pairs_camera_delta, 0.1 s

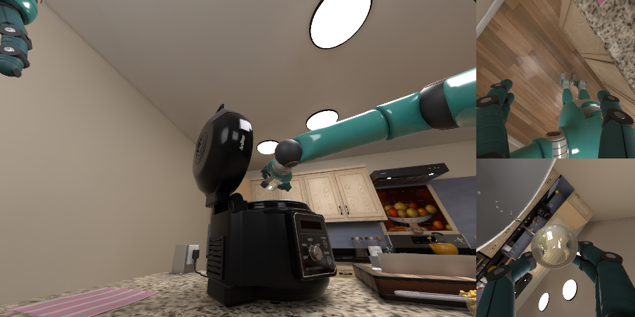R 143 91 623, 5 45 89, -70 -62 35, 35, tips 0 -27 145, 12 25 146, -12 26 146. L -340 -128 162, 0 88 -48, 90 21 38, 126, tips 0 75 145, 12 -74 147, -12 -74 147. Camera 1053, 0 -88 48

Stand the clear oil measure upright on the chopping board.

R: position x=-1 y=-2 z=-1 rotation rx=+2.6 ry=-0.5 rz=-1.8 grip=-15 thumb thumb_x=+0 thumb_y=+14 thumb_z=-4 index index_x=+0 index_y=-10 index_z=-3 middle middle_x=+0 middle_y=-11 middle_z=-3 | L: position x=+0 y=+0 z=+0
